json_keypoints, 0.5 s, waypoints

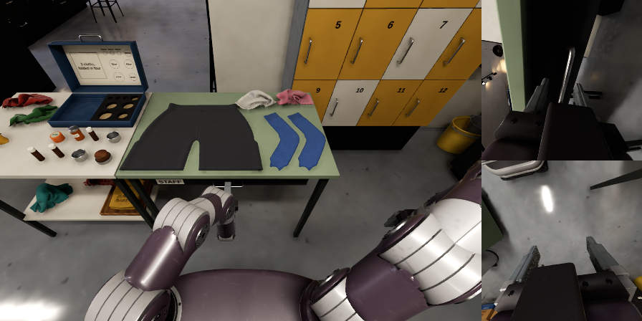R 269 -505 189, 0 0 -100, 100 0 0, 94. L 560 58 35, 99 1 -17, -17 0 -99, 50. Base. Head 0 50. Camera 19 -2 888, 64 0 -77, 0 -100 0
{"right": {"points": [268.9, -505.0, 309.4, 212.1, -505.3, 189.3, 326.1, -505.0, 189.5]}, "left": {"points": [442.0, 56.3, 55.4, 554.4, 57.4, 0.7, 566.2, 57.7, 69.7]}, "base": [0.0, 0.0, 0.000], "head": [0.001, 0.874]}

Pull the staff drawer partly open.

{"right": {"points": [269.2, -504.9, 309.4, 212.4, -505.1, 189.3, 326.4, -504.9, 189.5]}, "left": {"points": [471.7, 57.4, 47.2, 584.0, 58.5, -7.7, 595.9, 58.8, 61.4]}, "base": [-0.1, 0.1, 0.000]}
